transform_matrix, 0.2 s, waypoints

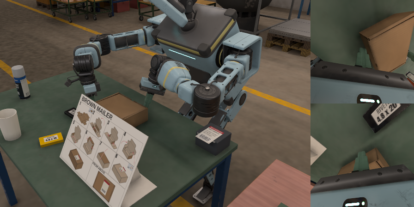R 610 -129 61, -1 16 -99, -40 -91 -14, 0. L 415 4 56, 32 -13 -94, 78 -53 34, 0. Base. Camera 1154 882 727, -58 -64 -50, -74 67 0
right matrix: 0.917 -0.398 -0.014 0.610 -0.391 -0.907 0.158 -0.129 -0.076 -0.139 -0.987 0.061; gripper: 0.000
left matrix: 0.544 0.777 0.316 0.415 0.836 -0.532 -0.132 0.004 0.066 0.336 -0.940 0.056; gripper: 0.000
base: 0.000 0.000 0.000

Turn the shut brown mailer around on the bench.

right matrix: 0.918 -0.395 -0.009 0.598 -0.388 -0.906 0.168 -0.129 -0.074 -0.151 -0.986 0.049
left matrix: 0.530 0.788 0.312 0.427 0.846 -0.516 -0.132 0.005 0.057 0.334 -0.941 0.052
